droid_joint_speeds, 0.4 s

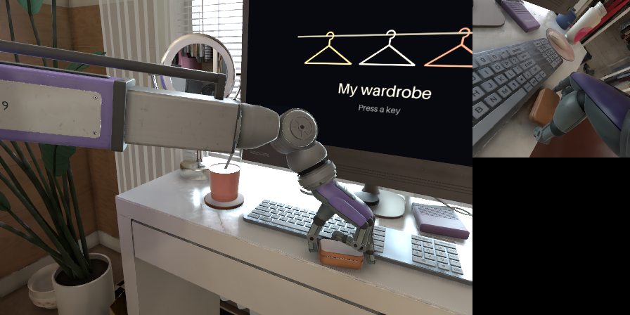R joints 94 82 138 -25 -55 37, -52 -697 22, -5 8 -100, -55 -83 -4, 52, tips 15 -1 122, 15 95 121, 7 36 86, -8 32 79, -18 32 70. Torso joints 591. Camera -445 -394 335, 92 -25 -30, -26 -97 2

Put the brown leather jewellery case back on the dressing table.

[0.00, 0.00, 0.000, 0.00, 0.00, 0.00, 0.54, 0.000, 0.012, -0.004, 0.000, -0.018, -0.012, 0.000, 0.000, 0.000, 0.000, 0.000, 0.000, 0.000, 0.000, 0.000, 0.000]
